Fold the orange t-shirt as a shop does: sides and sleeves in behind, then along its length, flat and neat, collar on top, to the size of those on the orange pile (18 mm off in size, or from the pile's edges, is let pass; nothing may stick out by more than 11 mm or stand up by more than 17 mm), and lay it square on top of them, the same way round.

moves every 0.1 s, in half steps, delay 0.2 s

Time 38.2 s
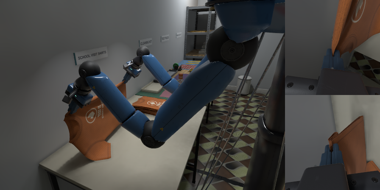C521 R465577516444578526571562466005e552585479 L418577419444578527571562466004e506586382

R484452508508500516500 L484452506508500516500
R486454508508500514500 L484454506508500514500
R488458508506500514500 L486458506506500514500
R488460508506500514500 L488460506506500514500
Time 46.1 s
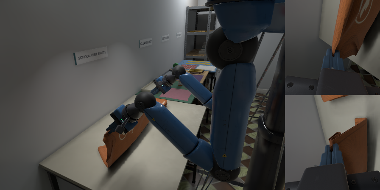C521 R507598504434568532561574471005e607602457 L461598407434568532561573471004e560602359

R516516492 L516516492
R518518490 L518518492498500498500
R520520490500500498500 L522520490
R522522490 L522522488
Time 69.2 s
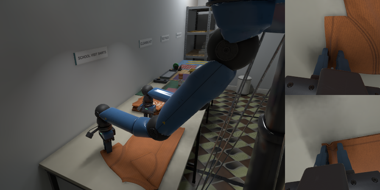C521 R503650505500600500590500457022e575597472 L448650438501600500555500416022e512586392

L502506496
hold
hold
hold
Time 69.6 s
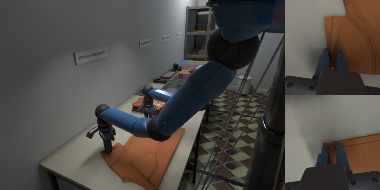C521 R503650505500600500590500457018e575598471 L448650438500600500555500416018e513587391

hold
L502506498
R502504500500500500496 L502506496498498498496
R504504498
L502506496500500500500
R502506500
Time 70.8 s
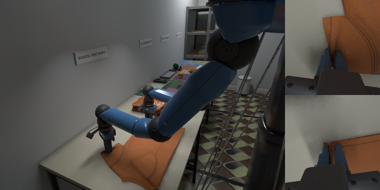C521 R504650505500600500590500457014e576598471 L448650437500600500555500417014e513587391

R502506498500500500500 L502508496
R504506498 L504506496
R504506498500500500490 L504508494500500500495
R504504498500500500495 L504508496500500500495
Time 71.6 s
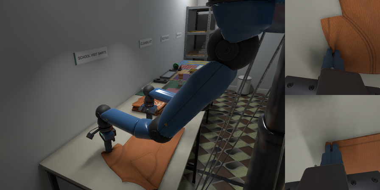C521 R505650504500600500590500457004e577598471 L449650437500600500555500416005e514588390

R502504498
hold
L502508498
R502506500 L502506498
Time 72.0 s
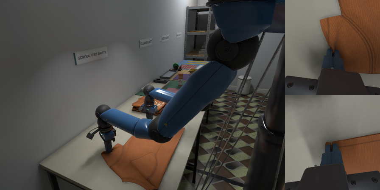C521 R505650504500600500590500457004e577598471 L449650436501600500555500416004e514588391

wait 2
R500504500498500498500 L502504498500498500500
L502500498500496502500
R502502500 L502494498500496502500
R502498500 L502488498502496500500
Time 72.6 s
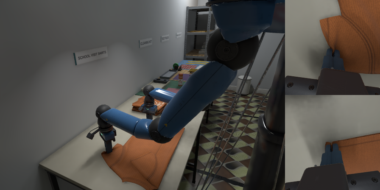C521 R505650504500600499590499457004e577598471 L449650436500600500556500417004e515588390

R502494500502500502500 L502480498502494500500
R502492498 L502476498502492502500
R504490498502500504500 L506472498502490502500
R504488498502500504500 L508468498504488502500
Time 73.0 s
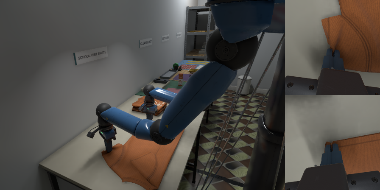C521 R505649504499600500590501457004e578598470 L450646436499600501559502420004e516589389

R504486498502500504500 L510466496504488504500
R504486498502500506500 L514466492504488504500
R506486498502500506500 L518466490504488504500
R508486496504500506500 L520464490506486504500
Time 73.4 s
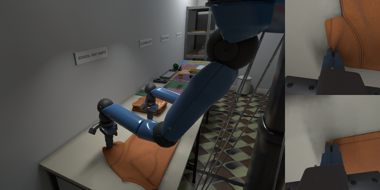C521 R506647504496600501590504457004e579599470 L452640435497600503566505425004e518591388

R508486496504500506500 L524466488506486504500
R510488496504500508500 L528468486504486504500
R510488496504500508500 L530470486504486506500
R512488494504500508500 L532472484504486506500
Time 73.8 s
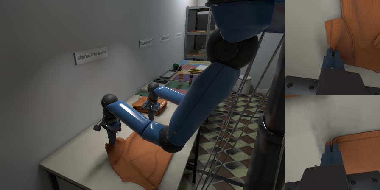C521 R508644503491599504590510457004e584600467 L457631432492599507574511433004e525595383

R512490494504500508500 L536474484506486506500
R512492494504500506500 L536476484506486506500
R512492494504500506500 L536482482504488504500
R512492494502500508500 L536486482504488504500
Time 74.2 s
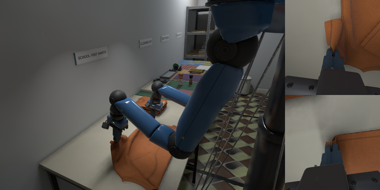C521 R510642502485599507589516457004e589601465 L464626429487599510579517441004e530597380

R512494494502500508500 L534488484504488506500
R512496494504500506500 L532490486502490506500
R510496494504500506500 L528492486502490504500
R508498496 L526494488504490504500
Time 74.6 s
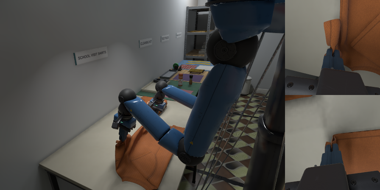C521 R513640501480597510588522458004e595602462 L472623425481598511583522449004e540600374

R508498498502500504500 L522498490502492504500
R506498498502500504500 L518500492502494504500
R504500498 L512498494
R502500498500500502500 L508498496
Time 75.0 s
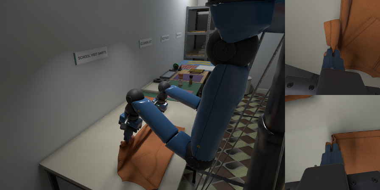C521 R515640500477597511587526458004e598602461 L477622423478597512585525454004e544601371

L502500498500498500500
hold
L500500500
hold
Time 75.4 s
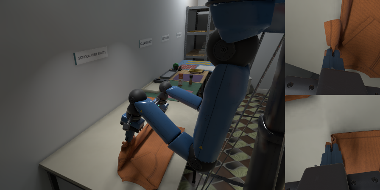C521 R515640500476596511587527458004e599602460 L478622422477597512586526456004e546601369

hold
L504500498
R502500498 L506500496500498502500
R504500498502500502500 L510498494502496502500
R506498498502500504500 L516498492502496502500
R508498496502500504500 L520500490502494504500
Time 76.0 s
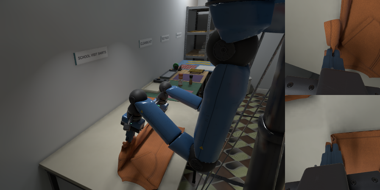C521 R515640499476596511587527458004e600602460 L479622422476596512586527457004e548601368

R510500496502500506500 L524502488502492506500
R510500496504500506500 L528504488502490506500
R512500494504500506500 L532506486502490506500
R512500494504500508500 L534508484504488508500
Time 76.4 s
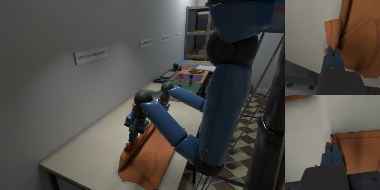C521 R516640499473595513586530459004e603602458 L483622420473595512587530461004e552602364

R512502494504500508500 L536510482504488508500
R512504494504500508500 L536514482504488508500
R512506494504500510500 L536518482502486508500
R512506494504500510500 L534520482502486508500
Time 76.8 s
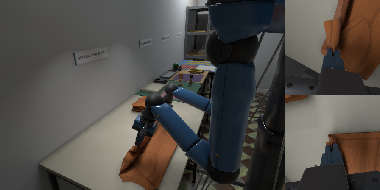C521 R519640498468593515584536460004e609601456 L490624417467594512588535469004e560601356

R512506494504500510500 L532522484504486510500
R510508494506500510500 L532526486504486510500
R510510494506500510500 L530528486502486510500
R510510496504500510500 L526530488502486510500
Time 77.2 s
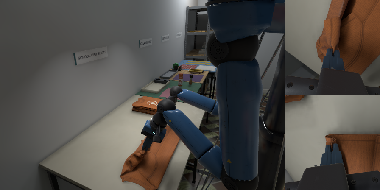C521 R522641496461590518581543461003e616600452 L498628413459591510588542479004e566599345

R508508498504500510500 L522532490502486510500
R506508498504500508500 L518532492502488508500
R506510496504500508500 L514530492500488508500
R504510498504500508500 L512528494500488508500
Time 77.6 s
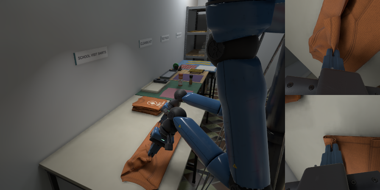C521 R524643495454586521578551463003e623598449 L504635410451587506586549489004e567597336

R504508498504500508500 L510528496500490508500
R502508498504500508500 L506526498500490508500
R502508500504500508500 L504522498500492506500
R502506500 L502518498500494506500
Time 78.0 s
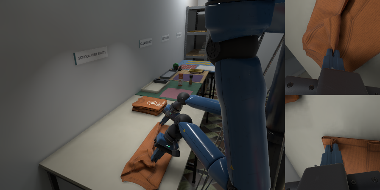C521 R525646495449582524574557465003e628597447 L507642409445583502583555497004e563596332

R500504500502500504500 L502516500500494504500
L502512500502496502500
R500502500 L500506500500496502500
hold
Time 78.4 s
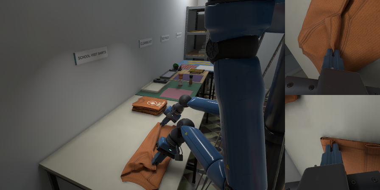C521 R525647495446580526572560466003e629596446 L507646409442581499581558501004e562596332

L500500500500500500500
hold
R500500500
hold
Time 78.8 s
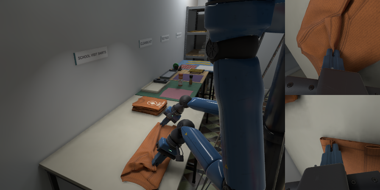C521 R525647495445580526572560466003e629596446 L507647408441581498581559502004e562596332

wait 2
L498496502
R498498500 L498494502500502500500
R498496500500500498500 L498492502500502498500
R498494502498500498500 L496488500500504498500
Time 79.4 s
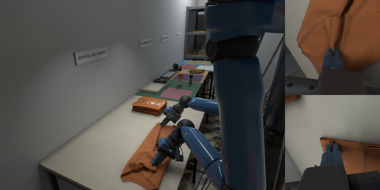C521 R525647495445580526572560466003e629596446 L507646409441581499581559502004e562596332

R498494502498500496500 L494484502500504496500
R498494502498500496500 L494484502500504496500
R498494500498500496500 L494480504500506496500
R496492502498500494500 L492478504500508496500
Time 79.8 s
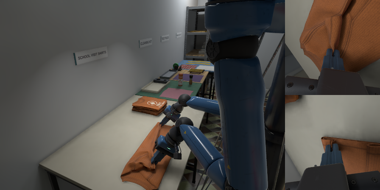C521 R524646495447581525573558465003e628597447 L506644409444583500583556500004e563596332

R496492502496500494500 L490476506500508496500
R494492502496500494500 L486474506500508494500
R494492504496500492500 L482472508500510492500
R494492504496500490500 L478470510500512492500
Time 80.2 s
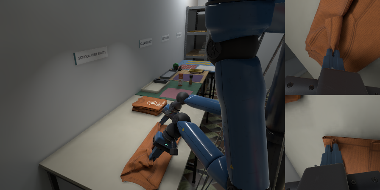C521 R523644495451584523576554464003e625598448 L504638410447585504585553494004e565597335

R492492504496500490500 L474466512498514490500
R490492504496500490500 L470464516498516488500
R490492506494500490500 L468466516498518488500
R488492506494500488500 L464468518496518488500
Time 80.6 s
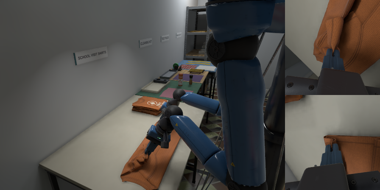C521 R522643496456588521579548462003e620599450 L499632412453588508587547486004e567598340

R488492506494500488500 L462468518496520488500
R486494506494500488500 L462472518496520488500
R486494506494500488500 L462476518496518488500
R486494506496500488500 L464480518494518488500
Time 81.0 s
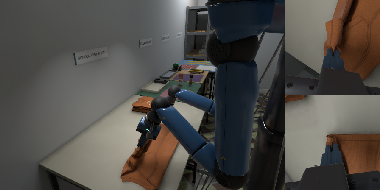C521 R519641498464592517583539460003e613601454 L491625416463592512588539472004e562601352

R486494508496500490500 L464484516494518490500
R488496506494500490500 L466488516496518490500
R488498506494500490500 L468494516496516490500
R488500506496500492500 L470500516496514492500
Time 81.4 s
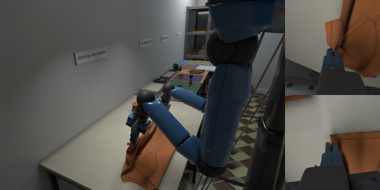C521 R516640499473596512586530459003e602602459 L482620420474596513586529457004e550602366

R490502506496500492500 L470506514496514494500
R492502504496500492500 L472510512496514494500
R492502504498500494500 L476510512496512494500
R492504502498500494500 L478512512496510494500
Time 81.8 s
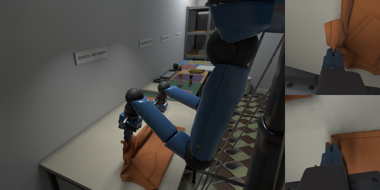C521 R514640500479597510588523458003e597602461 L476621423480597513582523448004e544601371

R494504502498500496500 L478512510496510496500
R496504502498500496500 L482512508496508496500
R496504502498500496500 L484510508498506498500
R496502502 L488508506498506498500
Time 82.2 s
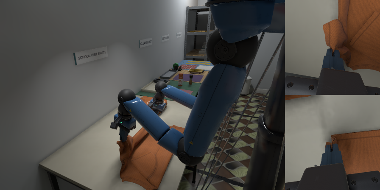C521 R512641501482598508589519458003e593601463 L471624426485598511579518441004e538600375

R498502502498500498500 L490506504498506498500
R498500502 L492506504
R498500500500500498500
hold
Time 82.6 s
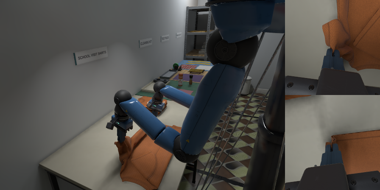C521 R511642501485599507589517458003e591601464 L468626427488599510577516438004e535599377

hold
hold
L500500500
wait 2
R500500502 L498500500500502498500
L496502502
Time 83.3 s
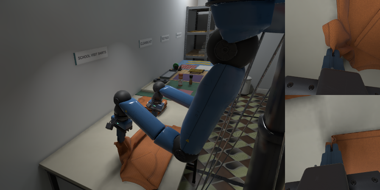C521 R511642501485599507589516458003e591601464 L468626427488599510577516438004e534599377

R498500500 L492506504498504498500
R496502500498500498500 L488510506498506498500
R496502502 L484512508498508498500
R498502502498500496500 L482514508496508496500
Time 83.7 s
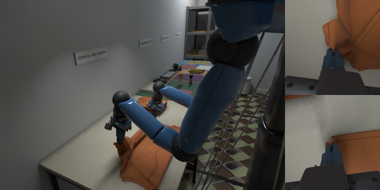C521 R511642501485599507589516458003e590601465 L466627428489599509575514436004e532598378

R498504502 L480518510496508496500
R496504502500500496500 L478520510496510496500
R494502502498500496500 L478520510496510496500
R494502502 L478522510496510496500
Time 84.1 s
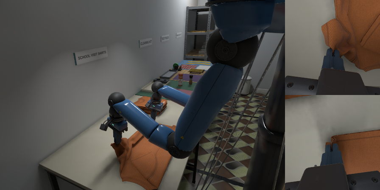C521 R510643502488599506589514457003e588601466 L462631430493599507572510431004e528596381

R496504504498500496500 L478524510496510496500
R496504502 L480524510496510498500
R496504502498500496500 L482524510496510498500
R496504502 L484526508496510498500
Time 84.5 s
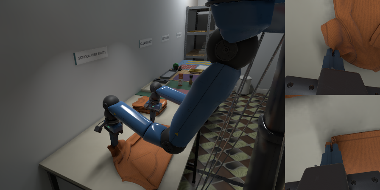C521 R509644502490599504590511457003e586600467 L458636432496600505567506426004e524594384

R498504502498500498500 L484524506496508498500
R498504500498500496500 L486522506496508498500
R498502500 L490516506498506498500
R498500502 L492514504498504498500
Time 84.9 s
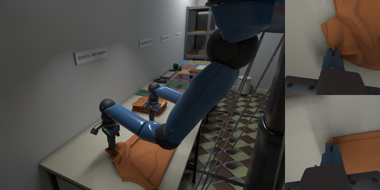C521 R508645503492600503590508457003e584600467 L454642434498600502562503421004e520592387

R498500502 L494510502498504498500
R500500500500500498500 L496506502
hold
R500500500
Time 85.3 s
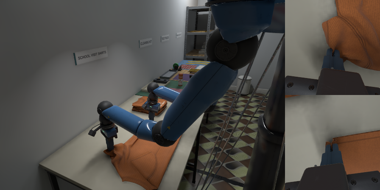C521 R508645503494600503590507457003e582600468 L452645435500600500559500419004e517590389

hold
hold
L500500500500502500500
L500500500500502502500
R498500500 L498500502500502502500
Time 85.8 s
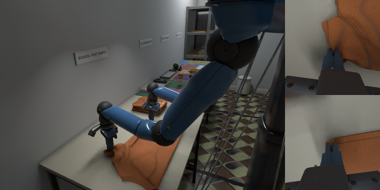C521 R508645503495600503590506457003e582600468 L452645435500600500558500419004e517590389

L496500502498502502500
R498502500 L496498502498504504500
L496498504498506506500
R498502500 L496498504496506506500
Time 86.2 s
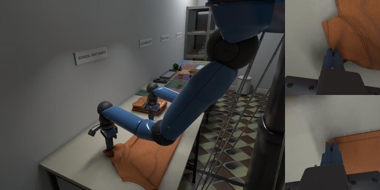C521 R507645503495600503590506457003e582600468 L451645435499600499557500418004e517590389

L496496504496504506500
R500500502 L496494504498504508500
R500500502 L496492504498504510500
L500488502496504512500
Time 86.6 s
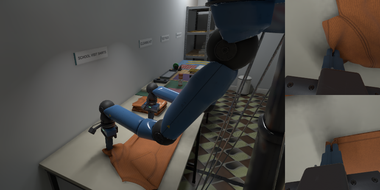C521 R507646503495600503590506457003e582599468 L450645436494600497554501416004e517590390

R500498500500500502500 L504482500494502514500
R500496500 L506478496494500516500
R502494498502500502500 L508474496496498518500
R504494498502500504500 L514472494496498518500
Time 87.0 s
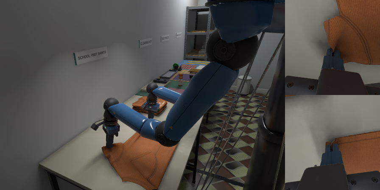C521 R507646504494600502590507457003e582599468 L450641436482598494552504415004e522592389

R504494498502500504500 L516470492496496518500
R504492498502500504500 L518470492496494520500
R504492498502500506500 L520470490496494520500
R506494498504500508500 L524472490498492518500
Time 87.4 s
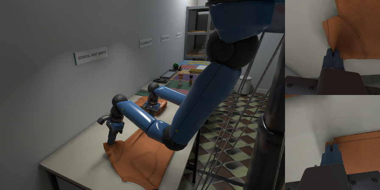C521 R508644503491600504590510457003e584600467 L454635435469594490554509416004e529595386

R508494496504500508500 L526474488498492518500
R508492496504500508500 L526476486498490518500
R506494496504500508500 L526478486498490516500
R506494496504500510500 L526480488498490516500
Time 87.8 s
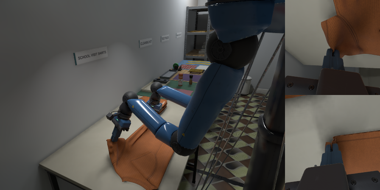C521 R509643503486599506589516458003e587601466 L458629433458590487557515419004e534597384

R508494496504500510500 L526484488498490516500
R508496498506500510500 L526486486500490514500
R508498496506500508500 L526486486500488512500
R508496496504500508500 L524490488500488510500
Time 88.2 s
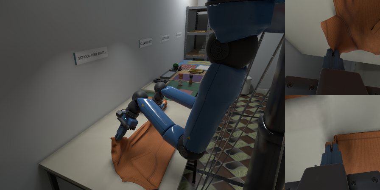C521 R510642502479597510588523458003e593601463 L464625430449584482561521423004e540599380

R508496496504500508500 L522492490500490510500
R508498496504500508500 L520494488500492508500
R506500496504500508500 L520496490500492508500
R506498498502500506500 L516496492500492506500
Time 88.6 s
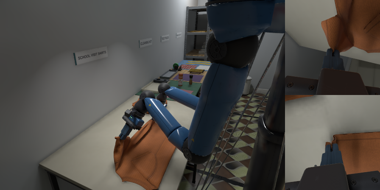C521 R512641501473595513586530459003e598602461 L469623427444580478565526429004e544600377

R506498498502500504500 L514498492502492506500
R502500498502500504500 L512498494502494504500
R502500498502500504500 L508498496500496502500
L506500498500496502500
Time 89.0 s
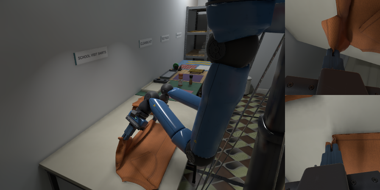C521 R513641500469594515585535460003e602602459 L473623425441577475568530433004e546601375

R502500500500500502500 L504500498
hold
hold
hold
